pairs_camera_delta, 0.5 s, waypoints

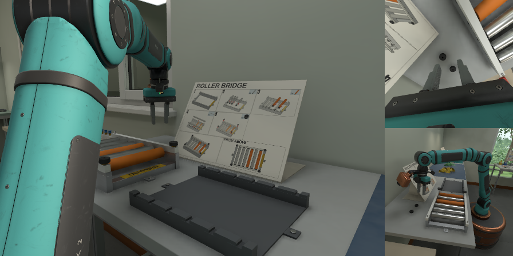R -122 -28 938, -2 96 26, -93 8 -36, 38. Camera 248, -1 -99 -16

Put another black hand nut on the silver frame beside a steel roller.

position x=+15 y=+48 z=+43 rotation rx=-5.4 ry=-13.1 rz=-4.7
